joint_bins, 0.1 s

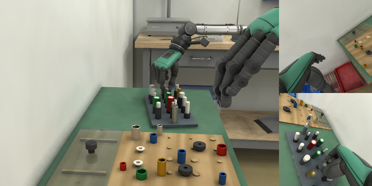R joints 122 87 -107 100 109 -58 -32, 519 -394 885, 0 0 -100, 78 63 0, 4, tips 15 33 124, 16 59 126, 7 45 63, -10 42 56, -22 42 51. L joints 108 79 -52 122 88 -99 41, 440 295 1094, 0 1 -100, -100 1 0, 96, tips 15 12 123, 21 -106 124, 4 -106 125, -13 -107 122, -28 -104 102. Torso joints 160. Base. Camera 603 702 1227, 1 -95 -31, -100 -1 1

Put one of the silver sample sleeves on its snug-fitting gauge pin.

128 129 129 129 127 128 130 14 128 127 128 128 129 128 128 128 128 128 128 128 128 128 128 128 128 128 128 128 128 128 255 128 128 128 128 128 128 128 128 128 128 128 128 128 128 128 128 128 128 128
